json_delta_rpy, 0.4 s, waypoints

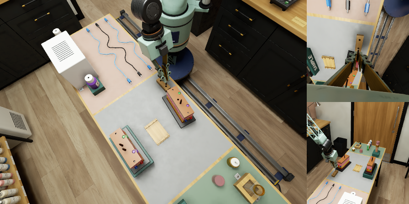R 637 35 111, 22 24 -95, -74 67 0, 6. Base. Camera 1054 95 815, -36 -12 -93, -19 98 -6

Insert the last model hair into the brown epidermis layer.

{"arm": {"position": {"x": 25.9, "y": 17.8, "z": 81.0}, "rotation": {"roll": -0.1, "pitch": 0.1, "yaw": -3.3}, "grip": 0.00}}
